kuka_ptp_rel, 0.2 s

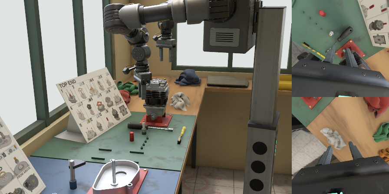R joints 107 40 -125 110 -63 4 -101, 489 -311 1083, 0 0 -100, 98 -20 0, 52. L joints 85 18 -113 109 -69 -12 44, 435 133 982, 0 0 -100, 70 -71 0, 33. Torso joints 916. Base. Camera -250 1547 1435, 41 -87 -28, -91 -42 -1

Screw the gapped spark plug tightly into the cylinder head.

R: PTP_REL {A1 0.00, A2 -0.10, A3 0.03, A4 0.06, A5 -0.03, A6 -0.03, A7 0.15}
L: PTP_REL {A1 -4.29, A2 2.80, A3 -2.13, A4 -0.85, A5 3.32, A6 -4.56, A7 6.54}
